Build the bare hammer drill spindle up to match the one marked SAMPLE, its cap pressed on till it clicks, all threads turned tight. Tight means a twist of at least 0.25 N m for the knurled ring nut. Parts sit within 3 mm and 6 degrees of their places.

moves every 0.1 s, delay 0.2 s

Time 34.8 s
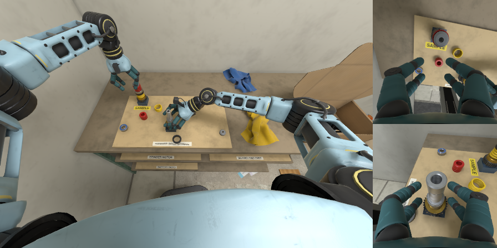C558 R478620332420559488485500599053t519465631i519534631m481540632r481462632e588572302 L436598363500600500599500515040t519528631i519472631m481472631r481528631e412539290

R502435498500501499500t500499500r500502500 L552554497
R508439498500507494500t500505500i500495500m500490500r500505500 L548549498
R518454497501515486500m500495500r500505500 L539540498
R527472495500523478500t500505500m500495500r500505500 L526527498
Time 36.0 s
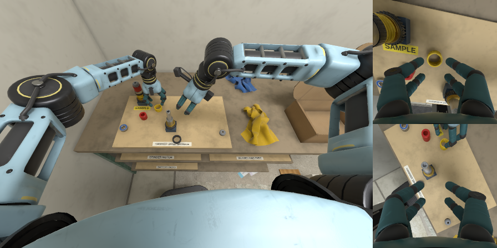C558 R500592331470594516550501587039t519472631i519527631m481528631r481472631e592540304 L459623363500600500599500515040t519528631i519472631m481472631r481528631e426551295

R523498497491556492500
R521499497494560495500e494491501
R519500497495563497500e497492500
R518500497496564499500e499493499
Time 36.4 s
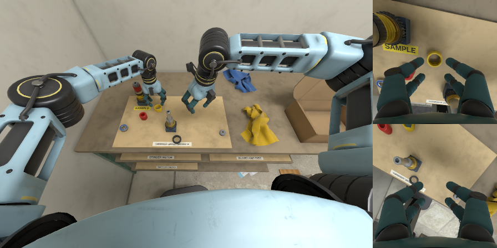C558 R510591330492599514589501545042t519471631i519529631m481529631r481472631e589536305 L459623363500600500599500515040t519528631i519472631m481472631r481528631e426551295

R518500498496564500500
R518500498497564500500
R519500498497564501500
R519499498497564501500
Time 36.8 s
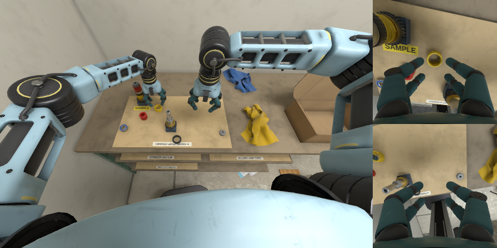C558 R517591330503599510593501464042t519471631i519529631m481529631r481472631e590533305 L459623363500600500599500515040t519528631i519472631m481472631r481528631e426551295

R519499498498564502500e509498494
R519499498498564502500e510498493
R519499498499564502500e513499491
R519500498499564503500e515502490
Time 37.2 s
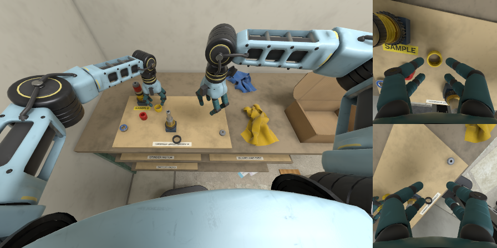C558 R524591329506600504544501410042t519471631i519529631m481529631r481472631e593533302 L459623363500600500599500515040t519528631i519472631m481472631r481528631e425551295

R519500498500564503500e517501488
R519499498500563503500
R518499498501562503500
R516500497501555502500
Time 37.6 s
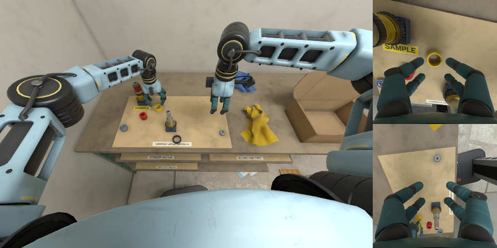C558 R530591329503600500481500402042t519471631i519529631m481529631r481472631e597533299 L459623363500600500599500515040t519528631i519472631m481472631r481528631e425551295

R513500498501544502500
R509499498501530501500
R504499499500516500500
hold
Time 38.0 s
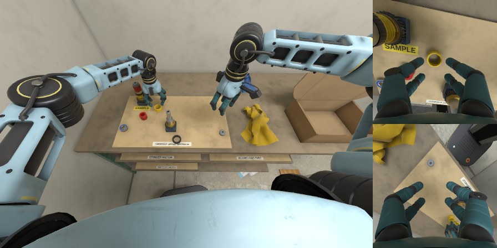C558 R535591328500600500428500431042t519471631i519529631m481529631r481472631e603534295 L459623363500600500599500515040t519528631i519472631m481472631r481528631e425551295

hold
hold
hold
hold
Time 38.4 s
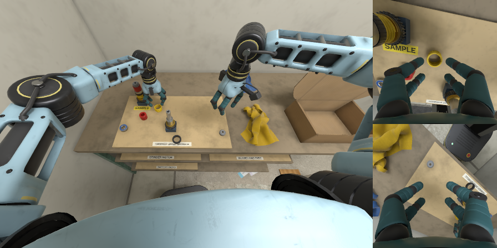C558 R536591328500600499422500438042t519471631i519529631m481529631r481472631e604534294 L459623363500600500599500515040t519528631i519472631m481472631r481528631e425551295

hold
L498499498
hold
hold
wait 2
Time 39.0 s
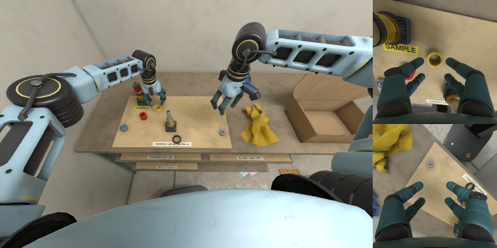C558 R536591328500600499422500438042t519471631i519529631m481529631r481472631e604534294 L459623362500600500599500515040t519528631i519472631m481472631r481528631e425551295

L499511499
L498521500
L498527500
L499526499
L500522499
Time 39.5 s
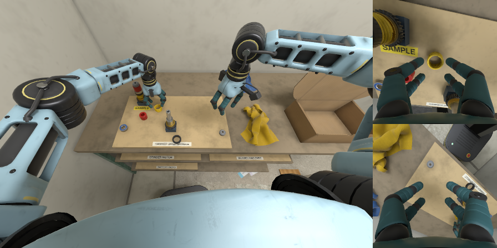C558 R536591329500600499422500438042t519471631i519529631m481529631r481472631e604534294 L459628363500600500599500515040t519528631i519472631m481472631r481528631e427554296

L500517498
L500511498
hold
hold
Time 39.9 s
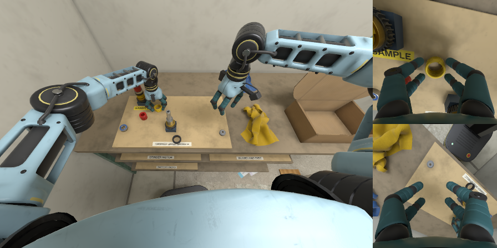C558 R536591328500600499422500438042t519471631i519529631m481529631r481472631e604534294 L459635363500600499599500515040t519528631i519472631m481472631r481528631e429558295

hold
Lt500495501i500507500m500507500r500493500
Lt500499500i500503499m500503499r500497499
Lt500495499i500509498m500509498r500492498
Lt500494500i500505500m500505500r500495500
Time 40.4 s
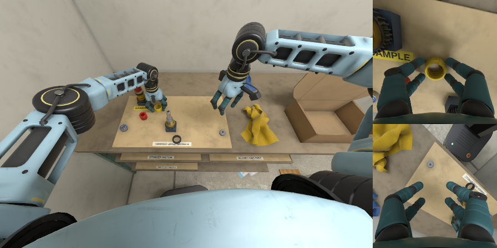C558 R536591328500600499422500438042t519471631i519529631m481529631r481472631e604534294 L459635363500600500599500515038t519527631i519473631m481473631r481527631e429558295

Lt500495500
Lt500496501i500503501m500503501r500497501
Lt500498499i500503499m500503499r500497499
Lt500494498i500510497m500510497r500491497
